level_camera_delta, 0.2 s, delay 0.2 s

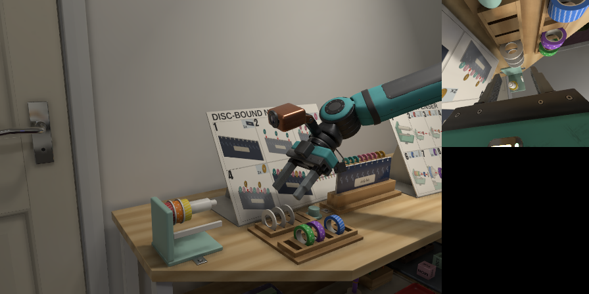R 158 271 737, -62 70 -36, 51 0 -86, 62. Base. Camera 371, 0 22 97, 100 0 0

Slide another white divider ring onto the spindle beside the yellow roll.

R501531500499500500500 B500500500
